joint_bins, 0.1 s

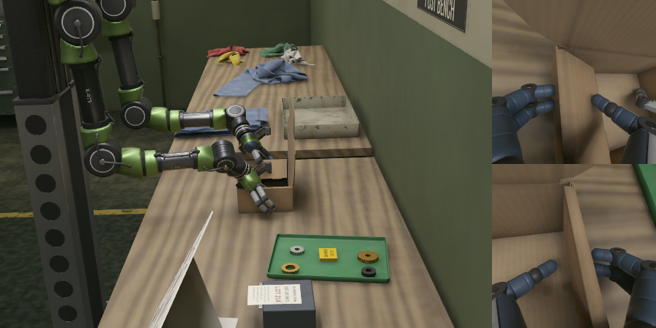R joints -12 -4 93 27 -51 80, 572 -121 12, 62 -20 -76, -10 -98 18, 45, tips 0 -31 129, 12 31 131, -12 31 131. L joints 3 -2 91 65 -73 55, 567 104 49, 59 -31 -75, -17 -95 26, 47, tips 0 32 133, 12 -32 130, -12 -32 130. Torso joints 651. Base. Camera 568 -1883 819, -4 94 -35, 100 3 -5

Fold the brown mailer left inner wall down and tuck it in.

128 128 128 128 128 128 95 128 127 128 128 128 128 128 128 128 125 127 126 123 136 129 65 128 128 128 128 128 128 128 128 128 128 128 128 128
